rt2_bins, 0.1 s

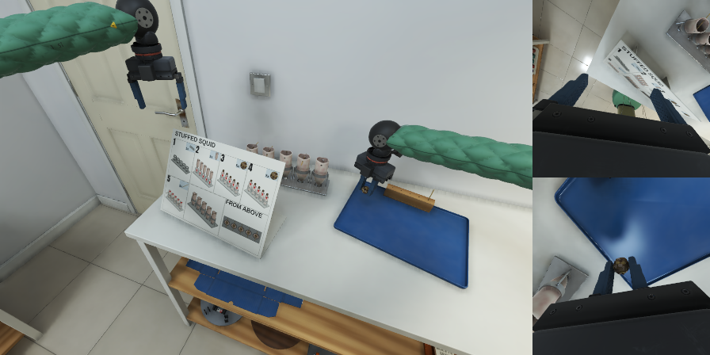R 750 -345 94, 0 0 -100, -83 -55 0, 26. L 805 298 375, 0 0 -100, 0 -100 0, 110. Base. Camera 149 -1 637, 77 0 -63, 0 -100 0

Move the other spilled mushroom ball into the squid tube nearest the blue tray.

0 135 135 133 128 128 114 196 128 128 128 128 128 128 0 128 128 128
